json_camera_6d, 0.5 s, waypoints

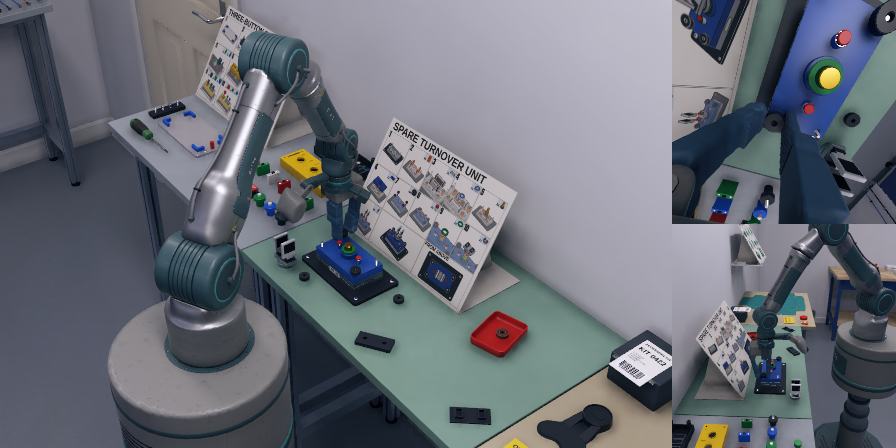R 7 23 2186, 2 82 57, -77 38 -52, 23. Base. Camera 2218, -2 -81 -58
{"arm": {"position": [0.007, 0.023, 2.186], "rotation": [0.643, 0.423, -0.639, -0.766, 0.379, -0.520], "gripper": 0.023}, "base": [0.000, 0.000, 0.000]}

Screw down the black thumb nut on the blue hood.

{"arm": {"position": [0.006, 0.015, 2.196], "rotation": [-0.473, 0.515, -0.715, -0.881, -0.260, 0.396], "gripper": 0.001}, "base": [0.000, 0.000, 0.000]}
